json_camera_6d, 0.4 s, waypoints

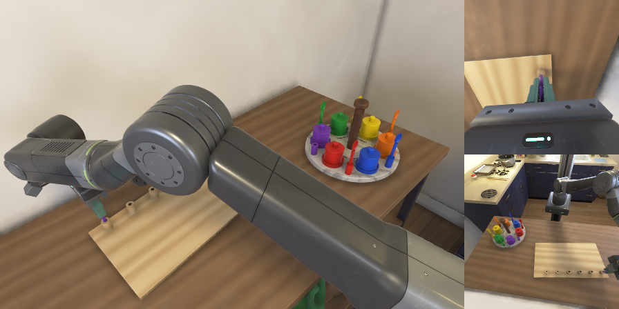R -326 138 731, 7 76 64, -72 -41 56, 7. Base. Camera 631, -7 -77 -64
{"arm": {"position": [-0.326, 0.138, 0.731], "rotation": [-0.691, 0.503, -0.519, -0.719, -0.406, 0.564], "gripper": 0.007}, "base": [0.000, 0.000, 0.000]}

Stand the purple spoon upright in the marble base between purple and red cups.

{"arm": {"position": [-0.328, 0.103, 0.703], "rotation": [-0.698, 0.499, -0.514, -0.713, -0.409, 0.569], "gripper": 0.000}, "base": [0.000, 0.000, 0.000]}
